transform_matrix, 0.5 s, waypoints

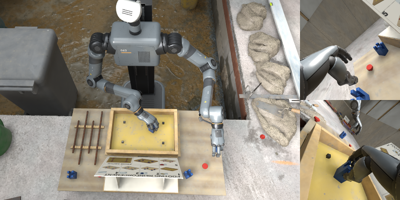R 467 105 242, 31 21 -93, 47 82 34, 33, tips 17 21 124, 26 70 125, 6 70 125, -13 40 67. L 623 462 307, 39 7 -92, -92 -2 -39, 58, tips 16 -10 123, 27 -84 125, 6 -84 124, -13 -41 66. Base. Camera 966 120 1609, -45 -2 -89, -3 100 -1
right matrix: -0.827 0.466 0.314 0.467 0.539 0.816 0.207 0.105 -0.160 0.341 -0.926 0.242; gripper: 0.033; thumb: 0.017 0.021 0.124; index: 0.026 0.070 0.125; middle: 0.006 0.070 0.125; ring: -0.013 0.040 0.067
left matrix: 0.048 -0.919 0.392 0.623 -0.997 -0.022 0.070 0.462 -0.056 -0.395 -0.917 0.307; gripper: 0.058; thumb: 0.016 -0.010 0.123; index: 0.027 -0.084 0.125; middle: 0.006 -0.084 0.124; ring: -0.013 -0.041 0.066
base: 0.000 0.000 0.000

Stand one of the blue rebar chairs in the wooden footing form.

right matrix: -0.827 0.467 0.314 0.467 0.540 0.816 0.206 0.105 -0.160 0.339 -0.927 0.242; gripper: 0.015; thumb: 0.019 0.040 0.119; index: 0.025 0.060 0.122; middle: 0.006 0.060 0.121; ring: -0.013 0.040 0.062
left matrix: -0.085 -0.913 0.399 0.584 -0.987 0.133 0.094 0.507 -0.138 -0.386 -0.912 0.280; thumb: 0.017 -0.009 0.123
